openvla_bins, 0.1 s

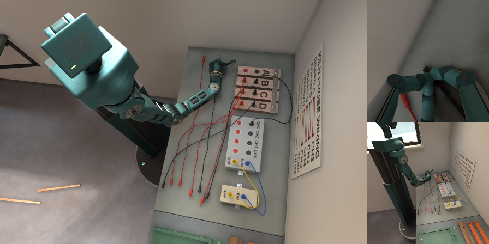R 202 -337 1408, 21 -51 83, 0 85 52, 0, tips 0 1 147, 10 6 151, -11 6 151. Base. Camera 1247, -14 -33 -93

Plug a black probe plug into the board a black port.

128 128 128 128 128 128 62 128 128 128 128 128 128 128 128 128 128 128 128
